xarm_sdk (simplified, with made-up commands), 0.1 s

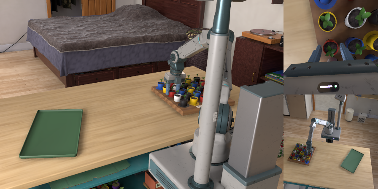R 645 -192 56, 17 0 -99, -6 -100 -1, 52. Base. Camera -780 771 779, 81 -44 -40, -46 -89 3
arm.set_servo_cartesian([645.0, -192.4, 56.2, -179.6, -9.7, -3.4])
arm.set_gripper_position(404)
base.move(0.0, 0.0, 0.0)

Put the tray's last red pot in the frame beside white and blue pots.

arm.set_servo_cartesian([644.1, -192.0, 102.0, -179.6, -9.8, -3.4])
